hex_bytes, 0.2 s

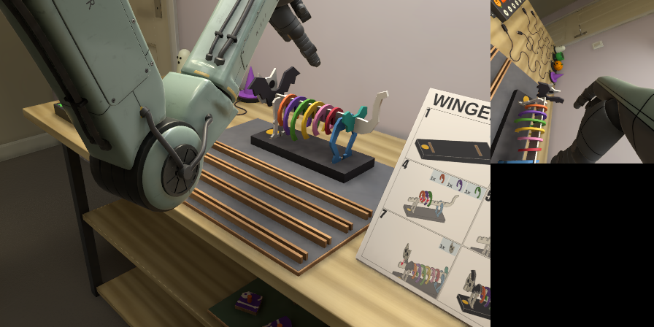R 96 188 870, 47 82 32, -34 -17 93, 67, tips 20 -2 148, 19 115 150, 8 52 90, -13 49 79. Base. Camera 464, 0 44 90, 100 1 0

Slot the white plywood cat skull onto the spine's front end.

done
